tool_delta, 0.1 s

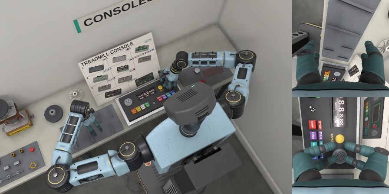R 103 1376 654, -36 91 -19, -45 0 89, 16, tips 18 -17 108, 19 16 108, -19 16 108, -19 -16 107. L -289 1304 397, 0 100 0, -68 0 73, 112, tips 19 66 131, 19 -66 131, -19 -66 131, -19 66 131. Base. Camera 1435, 0 92 38, 100 0 0

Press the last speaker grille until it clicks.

R497500508500500500501t500499501i500501502m500501502r500499502 L500500500t500500500i500500500m500500500r500499501 B500500500
